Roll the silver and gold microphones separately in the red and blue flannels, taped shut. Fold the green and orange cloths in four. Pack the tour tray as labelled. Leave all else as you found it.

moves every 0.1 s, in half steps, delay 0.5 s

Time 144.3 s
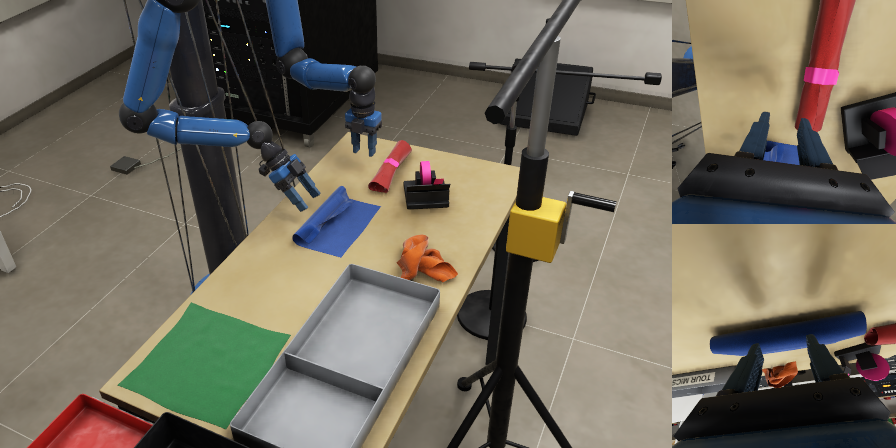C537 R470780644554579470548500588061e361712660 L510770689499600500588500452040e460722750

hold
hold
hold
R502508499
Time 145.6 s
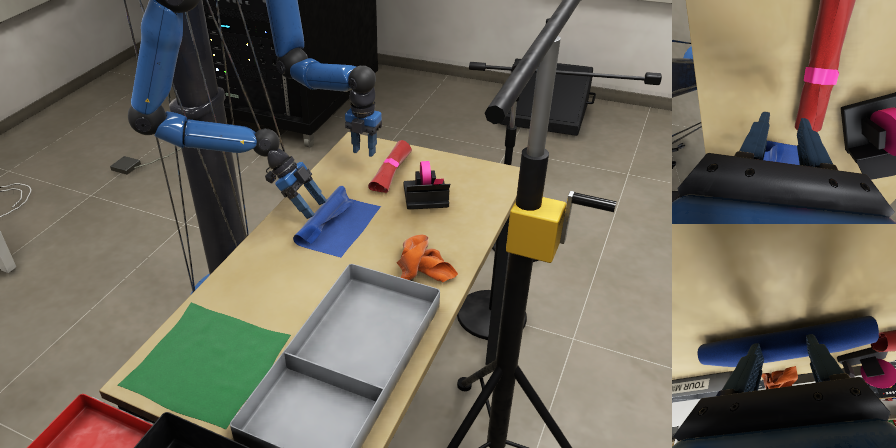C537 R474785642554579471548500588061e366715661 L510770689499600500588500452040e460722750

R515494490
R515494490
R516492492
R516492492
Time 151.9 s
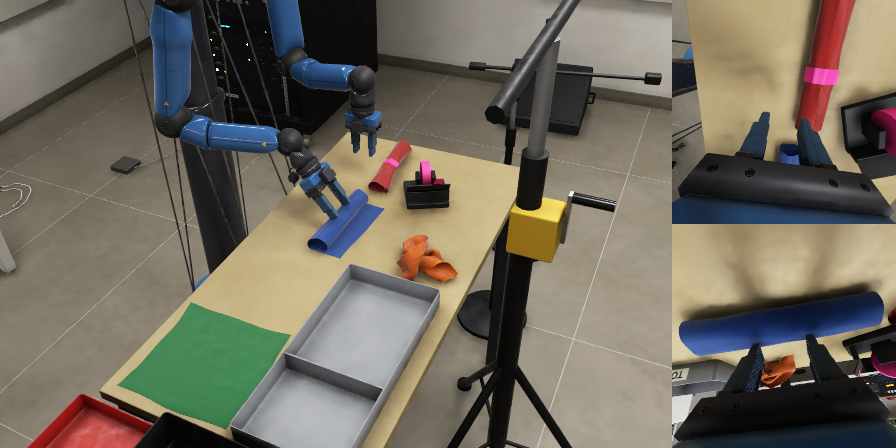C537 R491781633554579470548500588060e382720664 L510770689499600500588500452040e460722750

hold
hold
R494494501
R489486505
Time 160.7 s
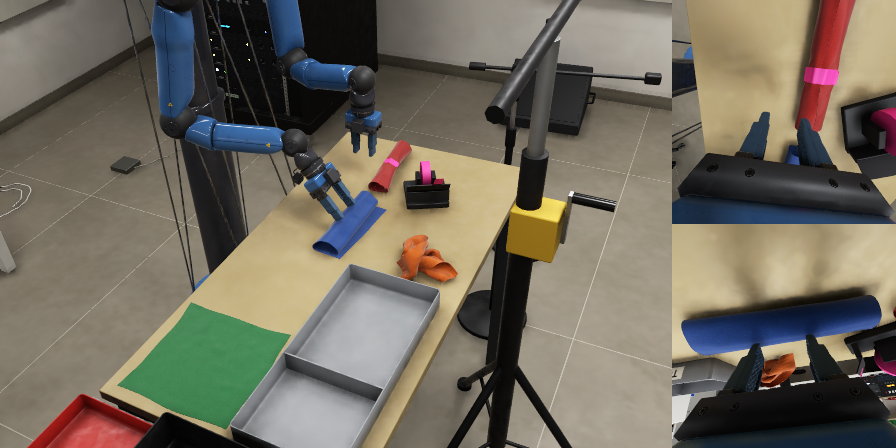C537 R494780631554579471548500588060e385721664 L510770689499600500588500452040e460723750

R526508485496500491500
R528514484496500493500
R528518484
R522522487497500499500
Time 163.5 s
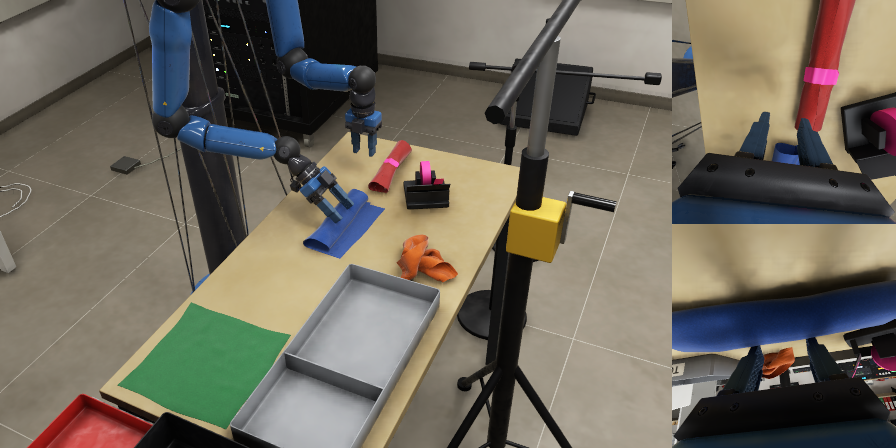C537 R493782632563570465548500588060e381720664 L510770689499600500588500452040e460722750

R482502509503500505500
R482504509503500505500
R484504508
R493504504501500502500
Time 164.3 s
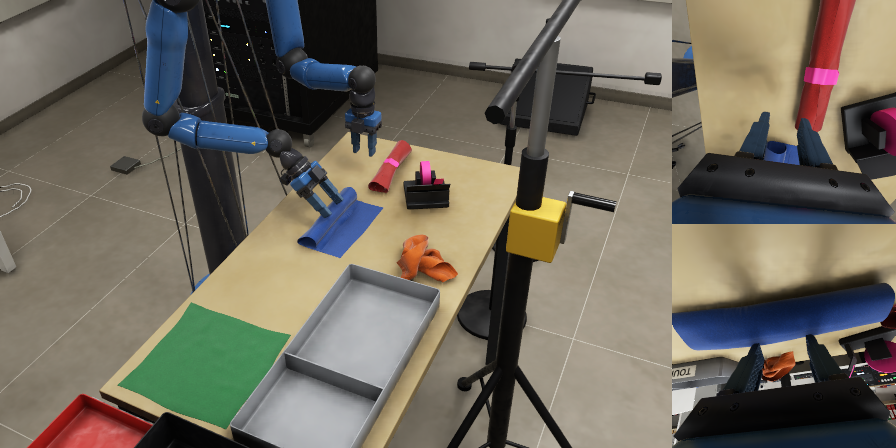C537 R486781636559574468548500588060e375718664 L510770689499600500588500452040e460722750

R498500501
R498494501
R498488501
R498486501
R500488500
R498492501503502501500
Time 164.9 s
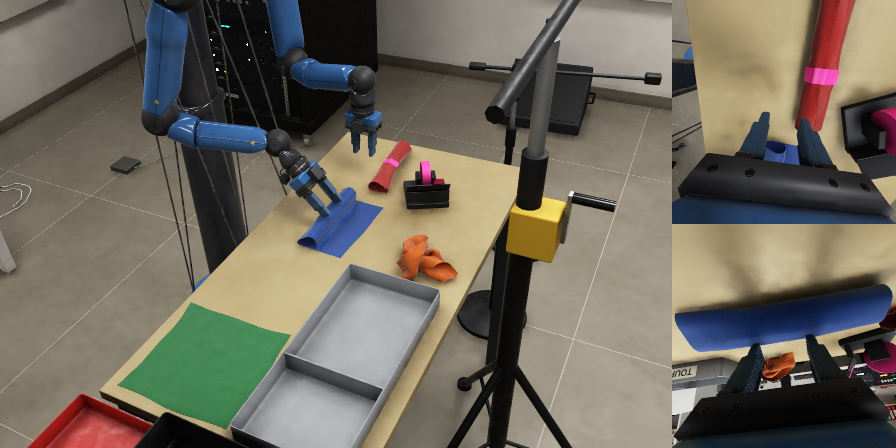C537 R486781636559574468548500588060e374718664 L510770689499600500588500452040e460722750

R498494501504506500500
R498494501508510498500
R498496501512514496500
R496498502513516496500
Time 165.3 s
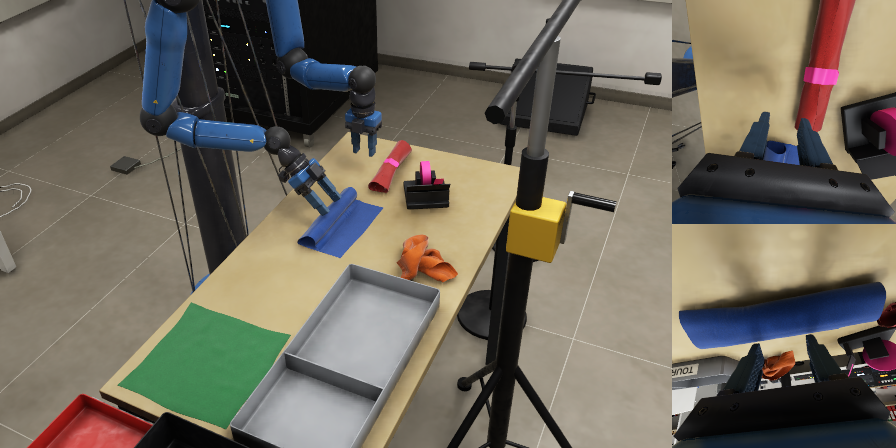C537 R485779636559574468548500588060e373717664 L510770689499600500588500452040e460723750

R496498502516520496500
R496496502520524495500
R496496502521526494500
R496498502521526494500
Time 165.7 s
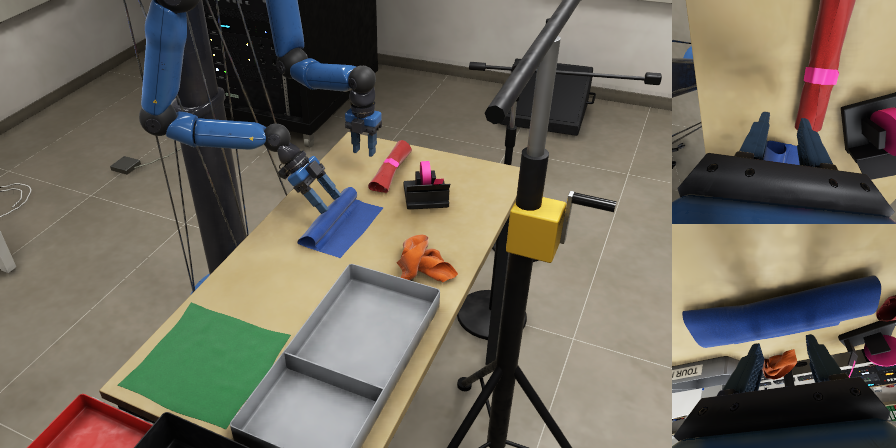C537 R485778637558575468551498586060e373717664 L510770689499600500588500452040e460723750

R497500504521526494500
R496500502521526496500
R496498502521526496500
R496500502520526495500
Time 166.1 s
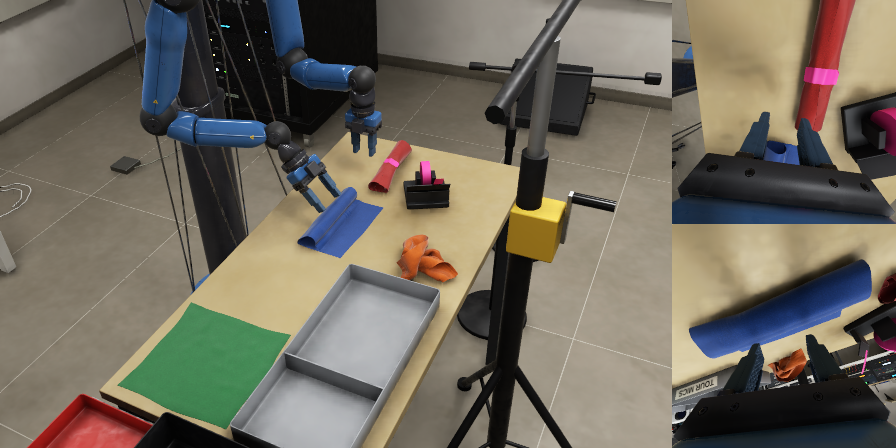C537 R484777637556577469564484575060e373717664 L510770689499600500588500452040e460722750

R498500501518524495500
R498500501517522498500
R499500503514522497500
R498502501514524497500
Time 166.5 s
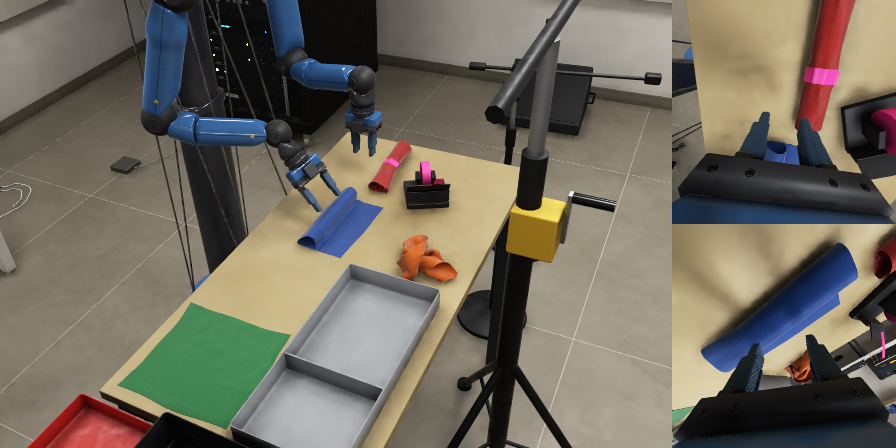C537 R483777637553579471575471560060e374718664 L510770689499600500588500452040e460722750

R498504501516524496500
R496506502516524496500
R496506502517526498500
R496506502517528498500
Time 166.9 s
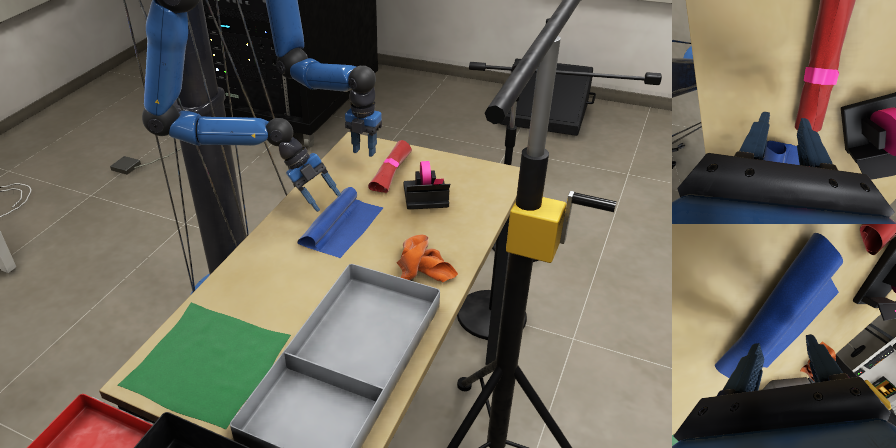C537 R483777638550582473584461537060e375718664 L510770689499600500588500452040e460722750

R496508502516528496500
R498508501516526496500
R498508501516526496500
R498508501516524496500
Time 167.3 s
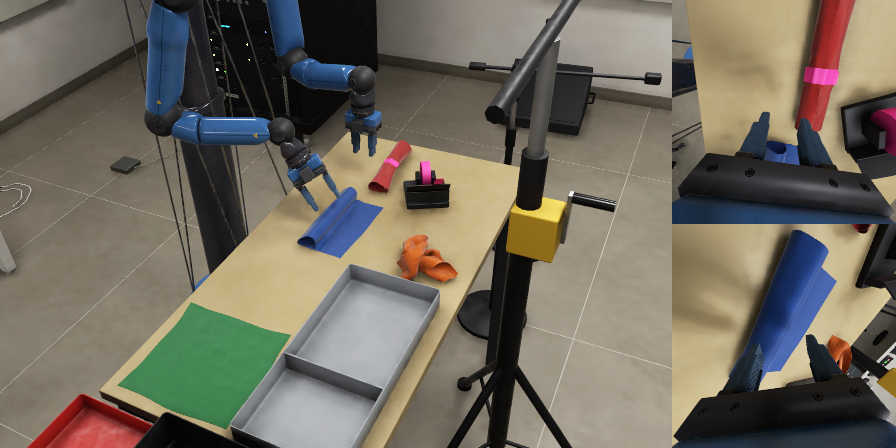C537 R482777638548584474588456518060e376718664 L510770689499600500588500452040e460722750

R498506501514522497500
R498506501513522498500
R498506501510520497500
R498506501510518497500
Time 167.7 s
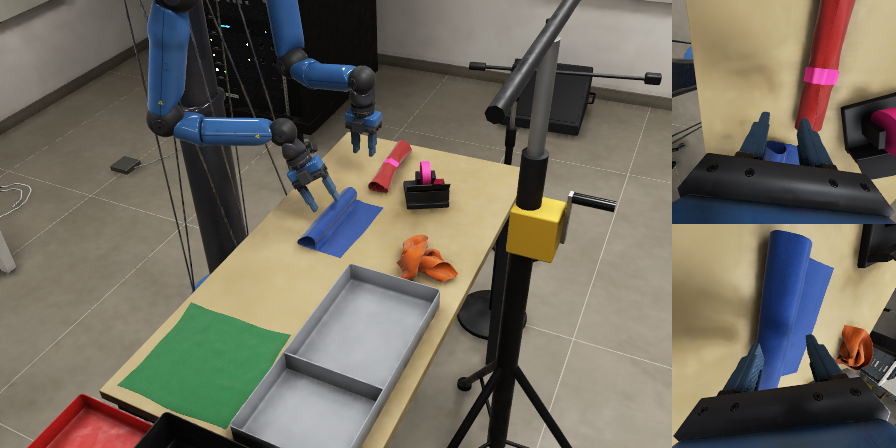C537 R482779638544587475588453491060e377719664 L510770689499600500588500452040e460722750

R499504503508514498500
R500504500506510499500
hold
hold
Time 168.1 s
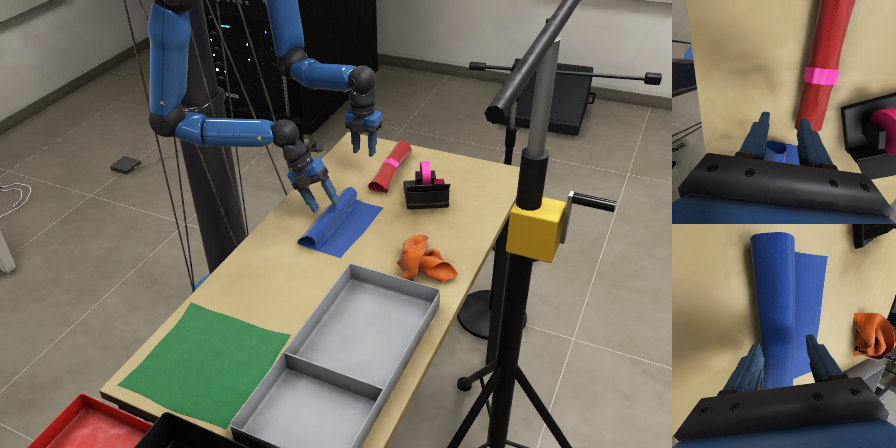C537 R481781638542588477584453472060e379719665 L510770689499600500588500452040e460722750

hold
R504506498
R507514496
R511520495
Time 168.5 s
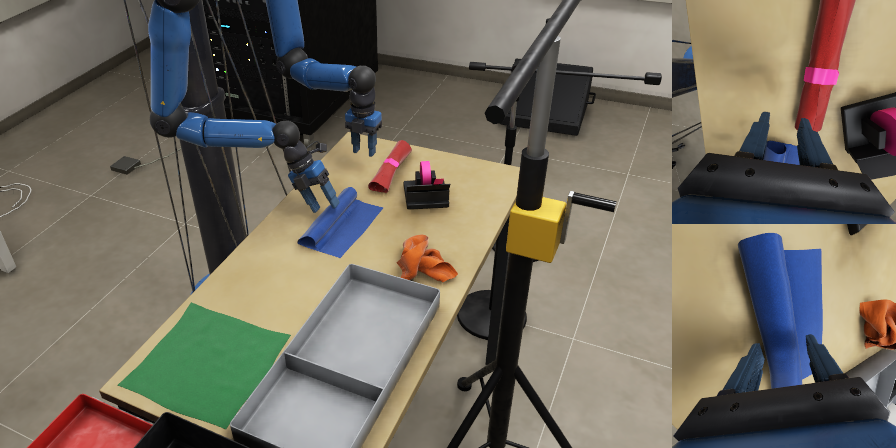C537 R481782639540589478578454458060e379719665 L510770689499600500588500452040e460722750

R513524494
R511522495
R509516496
hold
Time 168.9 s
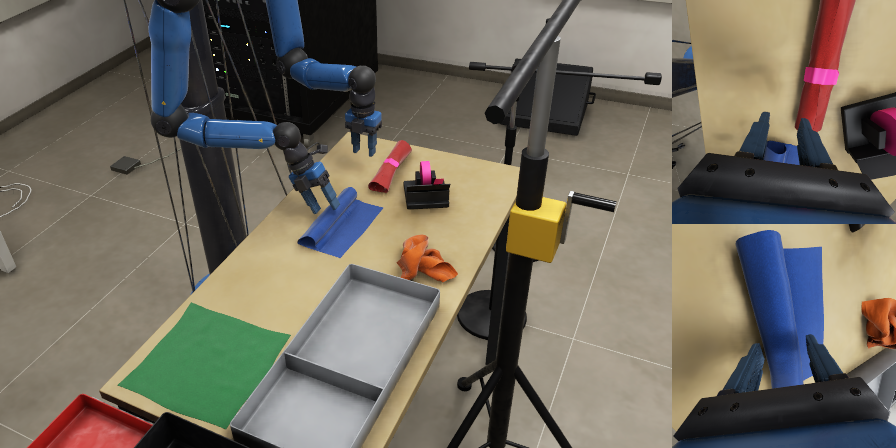C537 R481783638540589478578455457060e380720665 L510770689499600500588500452040e460722750

hold
R498500501500500500490
hold
hold
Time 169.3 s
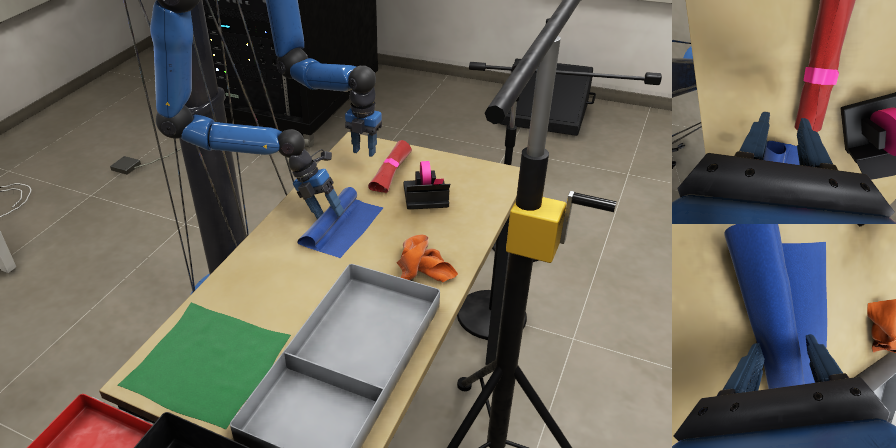C537 R484788637540589478578455457060e383720664 L510770689499600500588500452040e460722750

hold
hold
hold
R500500500500500500492
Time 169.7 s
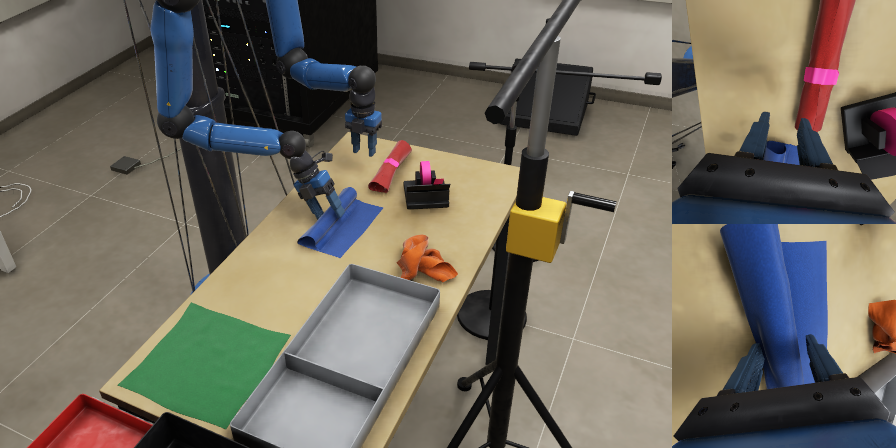C537 R484789637540589478578455457060e384721664 L510770689499600500588500452040e460722750

hold
R498500501500500500490
R498502501
R496504502
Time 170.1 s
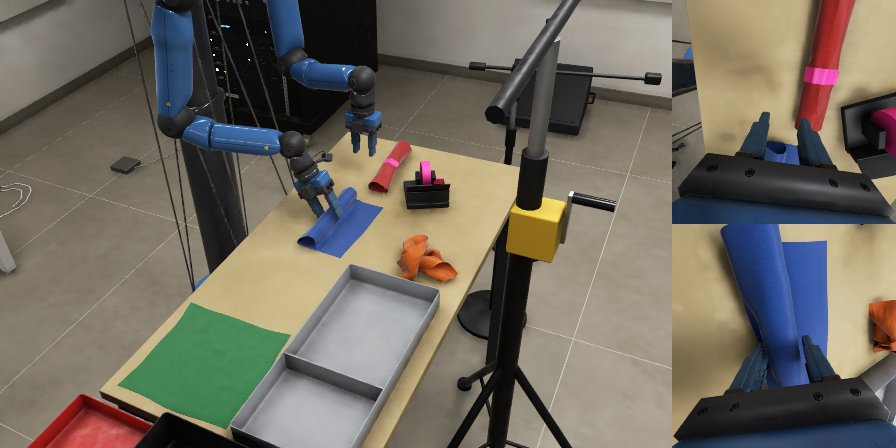C537 R484789637540589478578455457050e384721664 L510770689499600500588500452040e460722750

hold
hold
R500502500
hold
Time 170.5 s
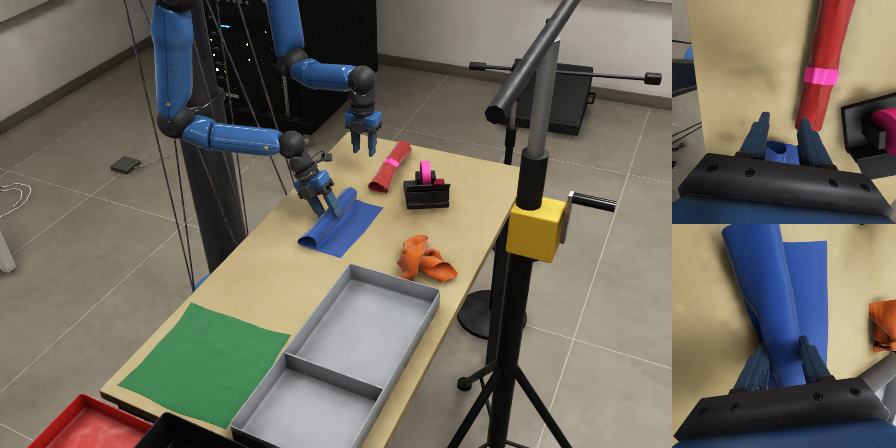C537 R484789637540589478578455457043e384720664 L510770689499600500588500452040e460722750

hold
R500498500502500504500
R500494500504500509500
R502494499506500513500
R504492498507500514500
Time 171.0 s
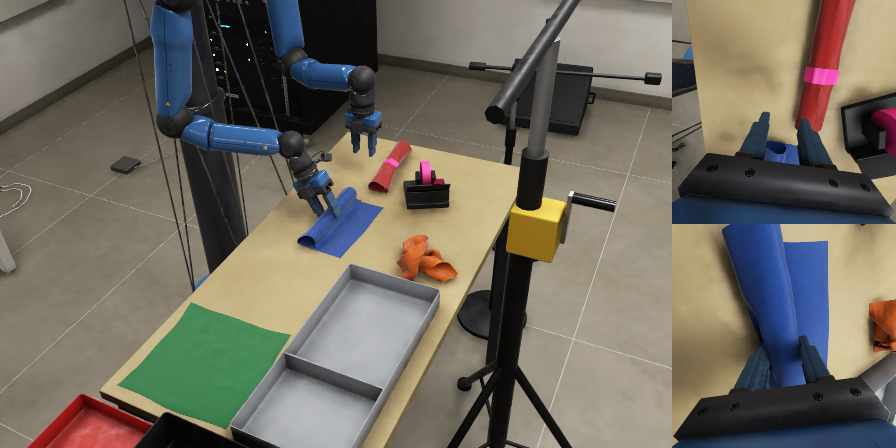C537 R484789637540589478578454457043e383720664 L510770689499600500588500452040e460722750

R504492498508500516500
R504494498510500520500
R504494498513500522500
R504496498514500524500
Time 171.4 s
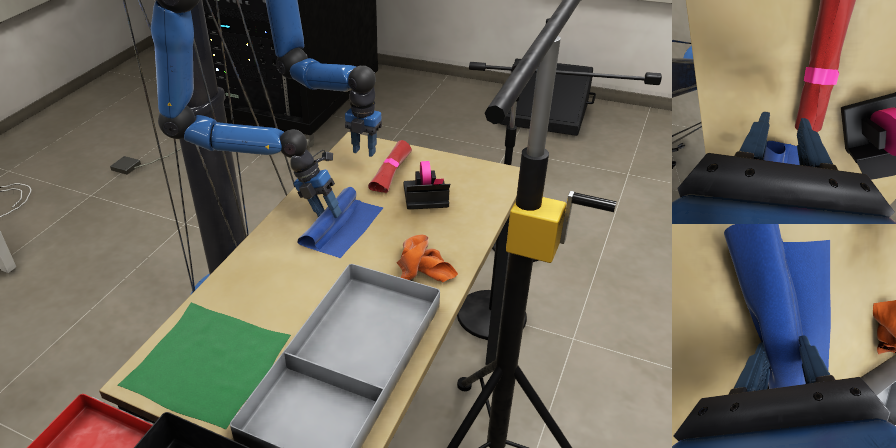C537 R484788637536591481580459456042e385721664 L510770689499600500588500452040e460723750

R505498497513500527500
R507498496514500529500
R505496497516500528500
R505496497515500526500
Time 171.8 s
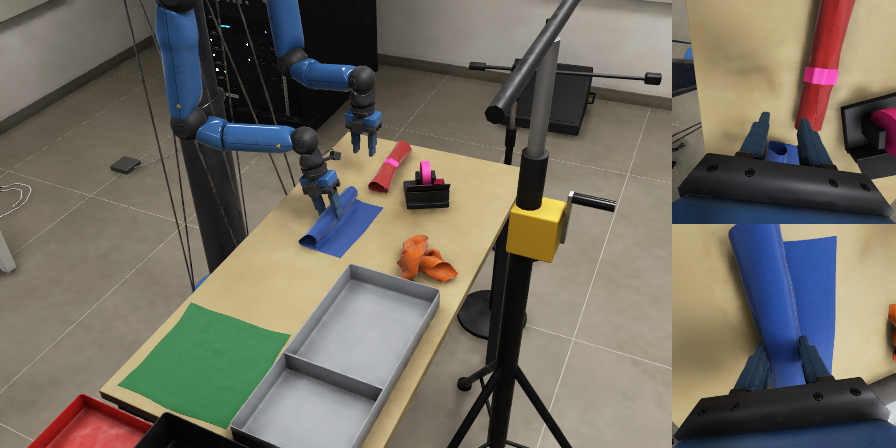C537 R485787637523597488585474454042e392722663 L510770689499600500588500452040e460723750

R505496497513500527500
R504496498513500527500
R504498498513500527500
R505498497516500528500
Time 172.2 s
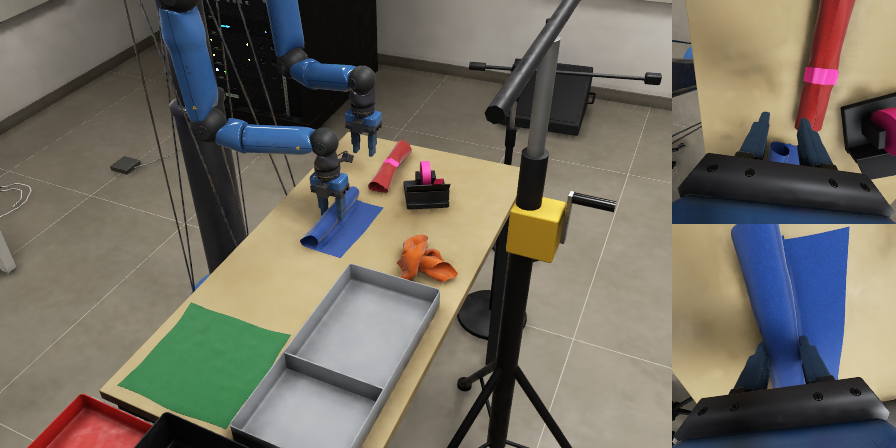C537 R486787636504600498588495452042e406723660 L510770689499600500588500452040e460723750

R505498497515500526500
R505498497512500523500
R505498497510500520500
R504498498508500516500
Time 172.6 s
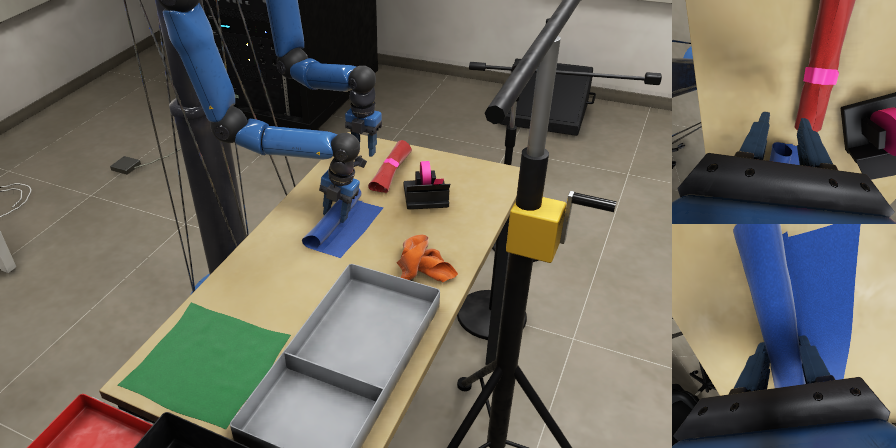C537 R487787636481598510586522453042e421721655 L510770689499600500588500452040e460722750

R504502498506500513500
R504504498504500509500
R502504499503500505500
R500506500502500504500
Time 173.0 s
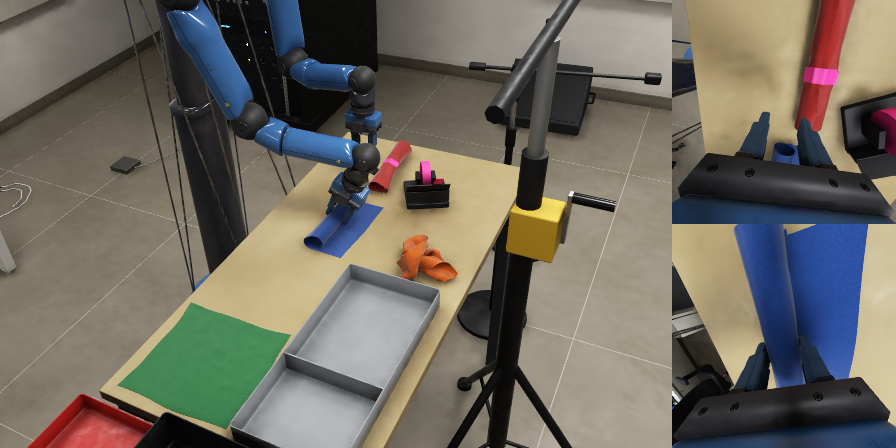C537 R488787635462590520579543457042e435717649 L510770689499600500588500452040e460723750

hold
R500504500
hold
hold
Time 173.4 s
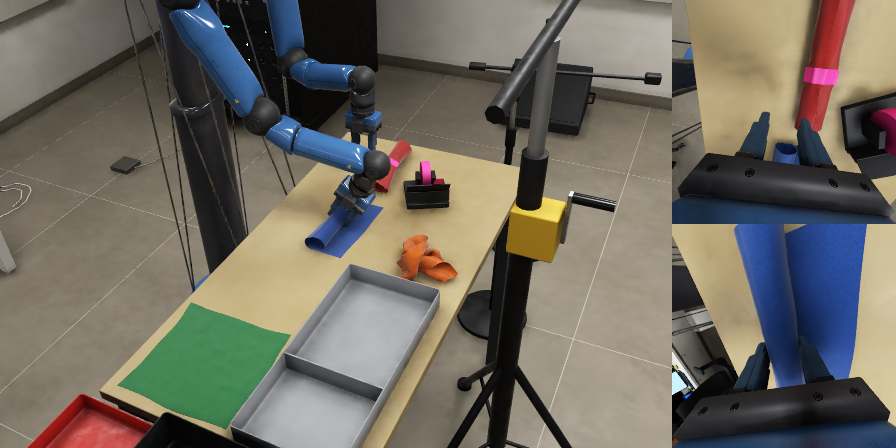C537 R489788634455586524575551459042e444712646 L510770689499600500588500452040e460722750

R500504500500500500510
R498504501500500500506
hold
hold
hold
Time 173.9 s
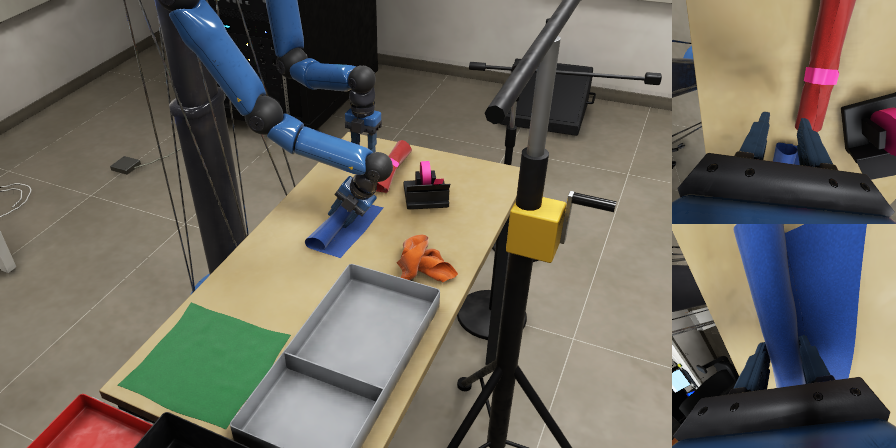C537 R489788634453585525574553459042e446711645 L510770689499600500588500452040e460722750

hold
R500502500499500498508
R498500501497500495500
R498500501495500489500
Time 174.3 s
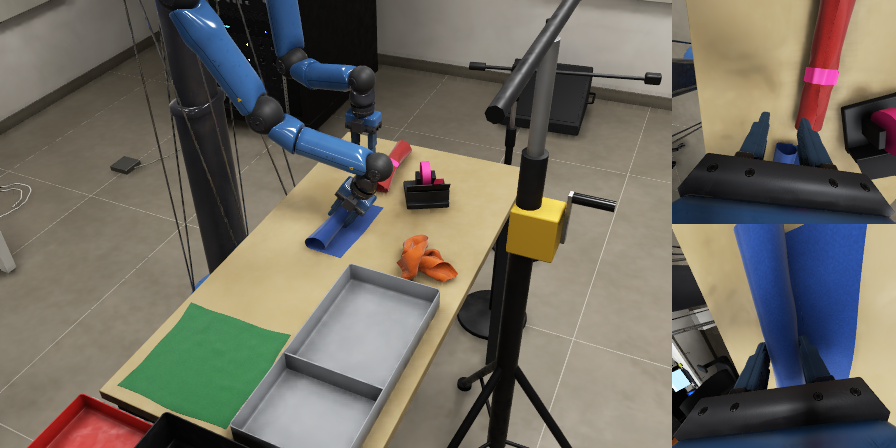C537 R489789634453585525574553460046e446711645 L510770689499600500588500452040e460722750

R498500501493500486500
R496502502491500482500
R498500501488500481500
R500500500489500483500
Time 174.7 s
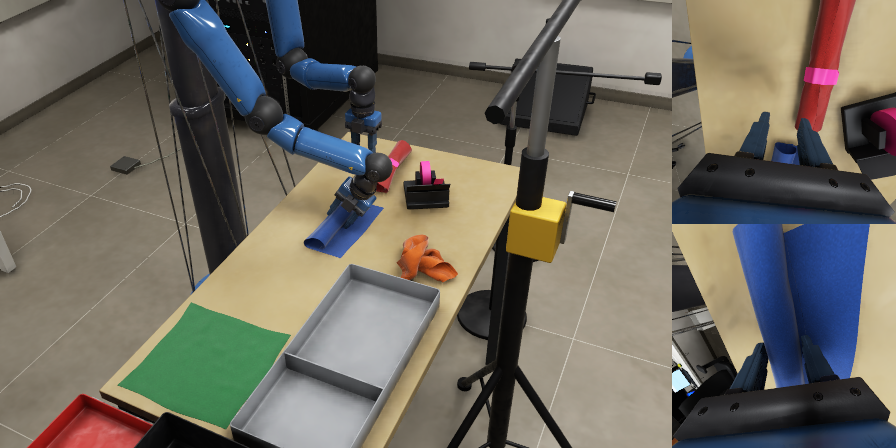C537 R489789635454585525575553459048e445711645 L510770689499600500588500452040e460723750

hold
hold
hold
hold
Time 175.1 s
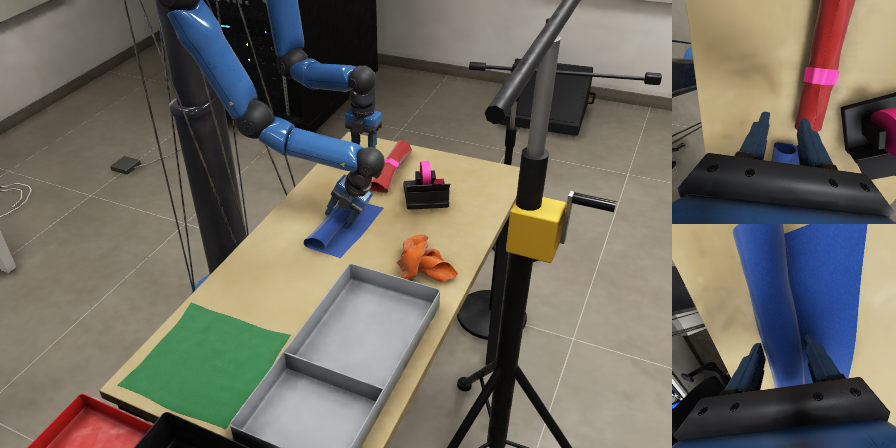C537 R488789635461590521579544457056e437716648 L510770689499600500588501452040e460723750

R498500501493500486504
R496500502486500471500
R495500503484500468500
R498500501481500467500
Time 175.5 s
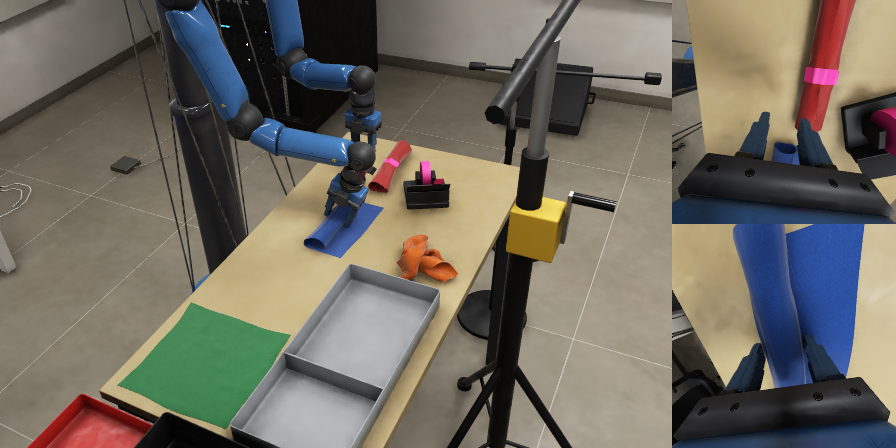C537 R488789635470594516583534455056e432718651 L510770689499600500588500452040e460722750

R502502499481500467500
R502502499484500468500
R502502499484500468500
R502502499481500467500
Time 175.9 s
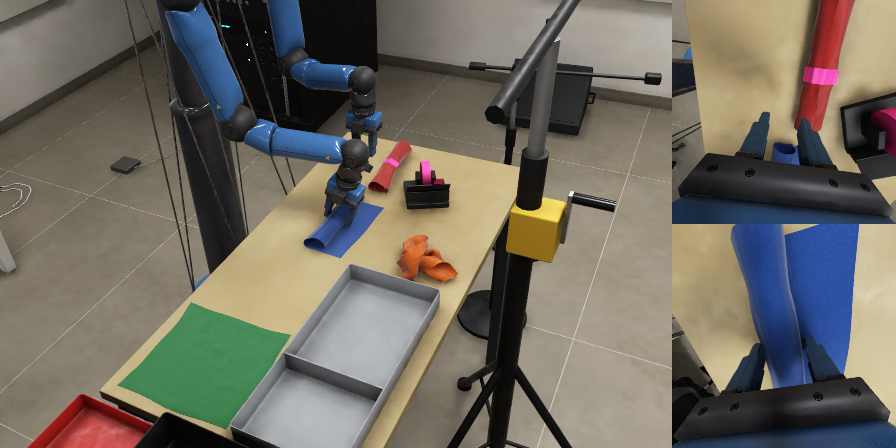C537 R488789635480597511586523454056e425720653 L511770689499600500588501452040e460723750

R502500499481500467500
R502500499484500468491
R500500500488500477500
R502500499492500484483
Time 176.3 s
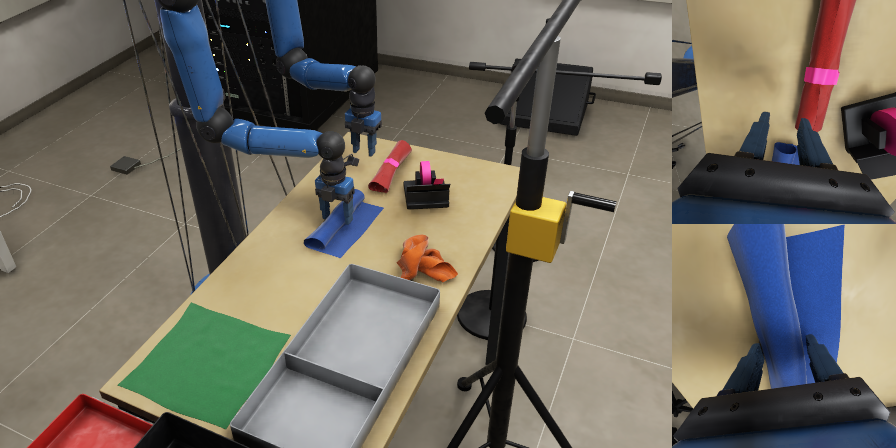C537 R488789635505600498588494452060e409723659 L510770689499600500588500452040e460722750

R504500498495500489500
R504500498496500493477
R504500498496500493500
R502498499
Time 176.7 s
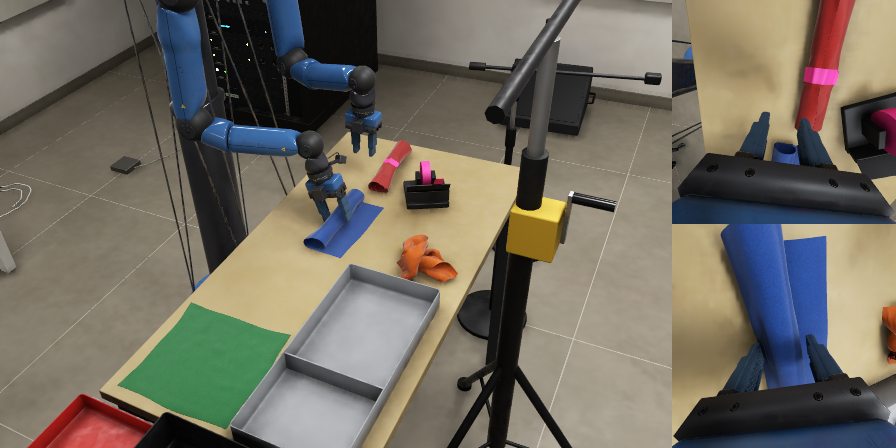C537 R489789634527595486584470454060e395722663 L510770689499600500588501452040e460722750

R502498499497500499500
R502500499
R502500499503500505490
R502500499509500513500
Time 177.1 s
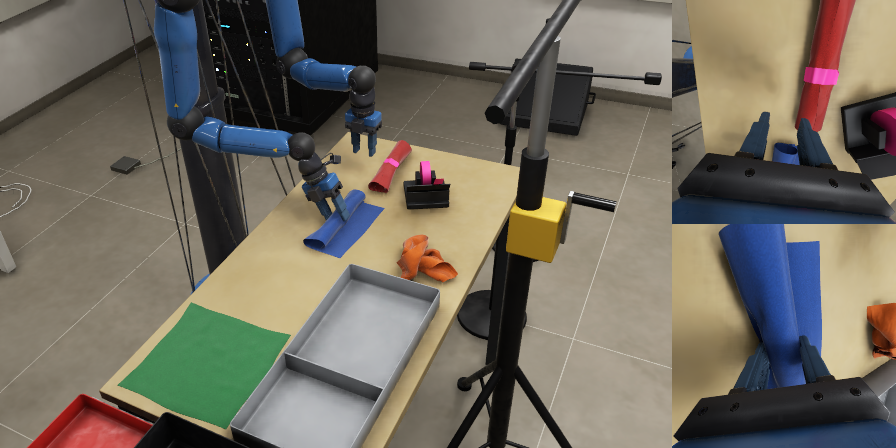C537 R489789634537591480579458457043e390722663 L510770689499600500588500452040e460722750

R504502498513500521500
R505500497513500527500
R505500497514500529500
R505502497515500530500
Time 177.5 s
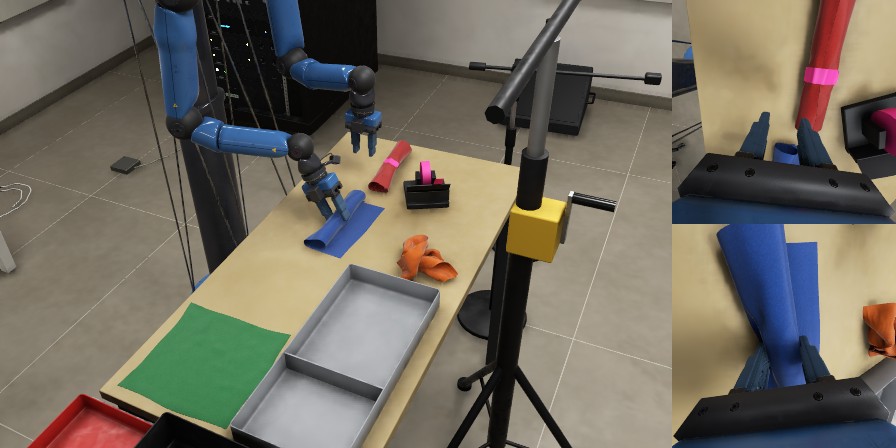C537 R490789634540589478578455457043e390722663 L510770689499600500588500452040e460723750

R504502496517502529500
R503502496517500529500
R504502498515500530500
R505502497515500530500
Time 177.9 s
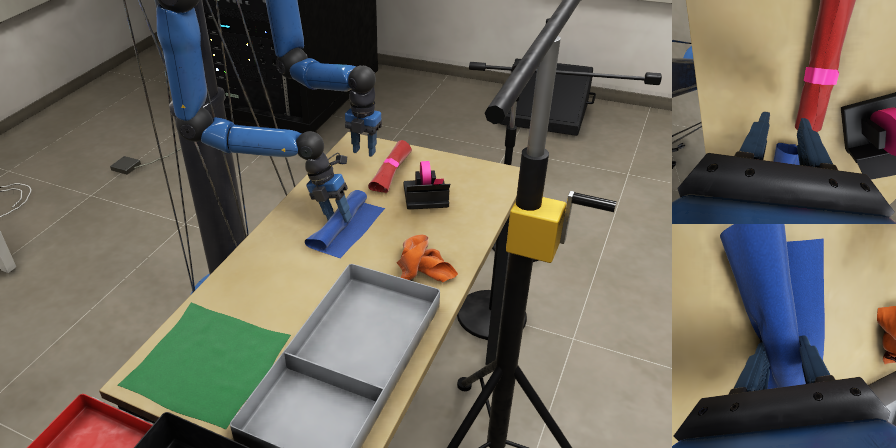C537 R490789634529595485583468455042e398723662 L510770689499600500588500452040e460722750

R505502497517500529500
R505502497517500529500
R505502497515500530500
R504502496514500529500
